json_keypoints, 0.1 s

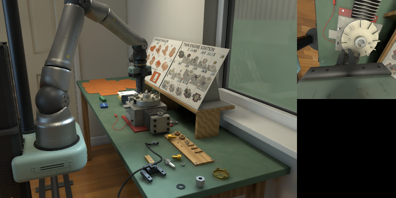R 460 260 189, 1 0 -100, 96 29 1, 11. Base. Camera 42 -991 539, 33 90 -29, 94 -35 0
{"arm": {"points": [459.0, 259.6, 308.6, 444.9, 255.5, 188.5, 474.3, 264.3, 188.7]}, "base": [0.0, 0.0, 0.000]}

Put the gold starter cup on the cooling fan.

{"arm": {"points": [463.9, 203.6, 301.6, 449.7, 199.2, 181.5, 479.0, 208.2, 181.7]}, "base": [-0.1, 0.2, 0.000]}
